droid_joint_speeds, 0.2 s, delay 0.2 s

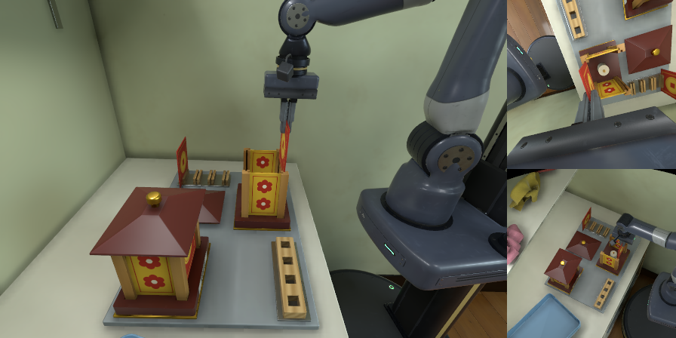R joints 17 10 96 0 74 -98, 395 -101 262, 0 -1 -100, 99 -14 0, 2. Torso joints 469. Base. Camera 563 449 477, -15 -85 -50, -99 15 4

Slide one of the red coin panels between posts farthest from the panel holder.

[0.00, 0.25, 0.27, 0.00, -0.51, 0.00, 1.00, 0.000, 0.000, 0.000, 0.00]
